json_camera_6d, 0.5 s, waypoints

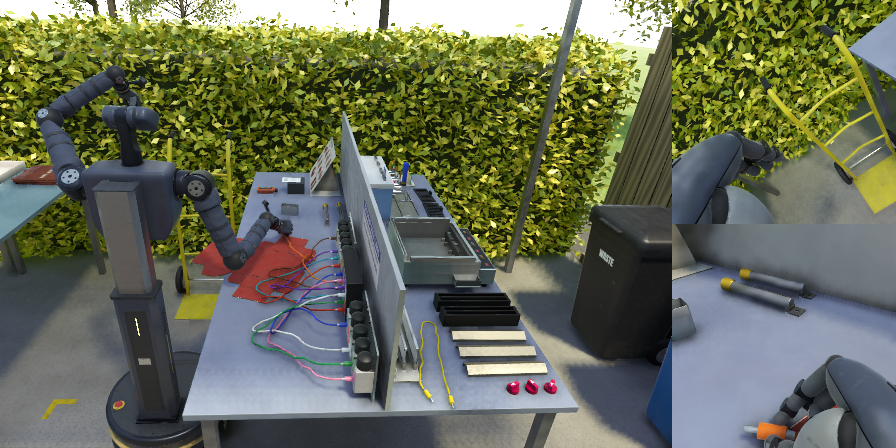R -273 40 2242, -22 46 86, 93 -15 33, 1, tips 16 36 124, 17 58 125, 7 45 62, -10 43 55, -22 42 50. L -908 -490 1986, -4 89 45, 6 45 -89, 96, tips 15 12 123, 21 -106 124, 4 -106 125, -13 -107 122, -28 -104 102. Base. Camera 1081, 4 -89 -45
{"right": {"position": [-0.273, 0.040, 2.242], "rotation": [-0.284, -0.873, 0.398, 0.932, -0.154, 0.327], "gripper": 0.001, "thumb": [0.016, 0.036, 0.124], "index": [0.017, 0.058, 0.125], "middle": [0.007, 0.045, 0.062], "ring": [-0.010, 0.043, 0.055], "little": [-0.022, 0.042, 0.050]}, "left": {"position": [-0.908, -0.490, 1.986], "rotation": [0.998, 0.009, 0.069, 0.058, 0.451, -0.891], "gripper": 0.096, "thumb": [0.015, 0.012, 0.123], "index": [0.021, -0.106, 0.124], "middle": [0.004, -0.106, 0.125], "ring": [-0.013, -0.107, 0.122], "little": [-0.028, -0.104, 0.102]}, "base": [0.000, 0.000, 0.000]}

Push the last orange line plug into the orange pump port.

{"right": {"position": [-0.274, 0.046, 2.246], "rotation": [-0.315, -0.875, 0.367, 0.913, -0.174, 0.370], "gripper": 0.000, "thumb": [0.017, 0.052, 0.119], "index": [0.018, 0.043, 0.120], "middle": [0.007, 0.045, 0.063], "ring": [-0.010, 0.044, 0.055], "little": [-0.022, 0.043, 0.050]}, "left": {"position": [-0.909, -0.490, 1.986], "rotation": [0.998, 0.008, 0.069, 0.057, 0.451, -0.891], "gripper": 0.096, "thumb": [0.015, 0.012, 0.123], "index": [0.021, -0.106, 0.124], "middle": [0.004, -0.106, 0.125], "ring": [-0.013, -0.107, 0.122], "little": [-0.028, -0.104, 0.102]}, "base": [0.000, 0.000, 0.000]}
